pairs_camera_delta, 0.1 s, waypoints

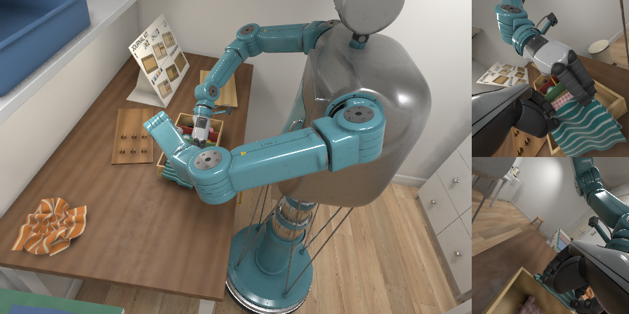R -126 -1 1021, -17 85 49, -9 48 -87, 0, tips 15 43 123, 19 57 124, 4 56 124. L -208 -14 1016, -14 70 70, -9 69 -72, 0, tips 16 -41 123, 21 -56 125, 4 -56 124. Base. Camera 853, 14 -70 -70

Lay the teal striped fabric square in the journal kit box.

R: position x=+2 y=-3 z=+8 rotation rx=+0.7 ry=+0.1 rz=+0.0 thumb thumb_x=+3 thumb_y=+20 thumb_z=-9 index index_x=+1 index_y=-13 index_z=-5 middle middle_x=+1 middle_y=-6 middle_z=-3 | L: position x=+2 y=-3 z=+7 rotation rx=+0.1 ry=-0.1 rz=-0.5 thumb thumb_x=+2 thumb_y=-21 thumb_z=-9 index index_x=-1 index_y=+15 index_z=-6 middle middle_x=+0 middle_y=+6 middle_z=-3 | base forward=+0 left=+0 turn_left=+0.0
